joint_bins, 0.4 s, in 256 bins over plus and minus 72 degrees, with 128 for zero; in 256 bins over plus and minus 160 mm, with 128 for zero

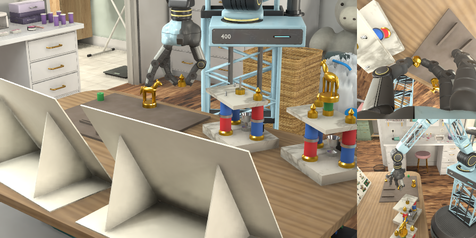R joints 14 30 -2 106 1 44 74, 670 -172 179, -1 0 -100, 0 -100 0, 19, tips 0 -22 175, 30 94 176, 0 21 178, -30 99 175. Torso joints 505. Camera 2351 1 659, -94 -10 -34, -10 99 -2

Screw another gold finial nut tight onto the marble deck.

113 128 126 122 130 136 150 7 128 128 128 128 128 128 128 128 128 128 128 128 128
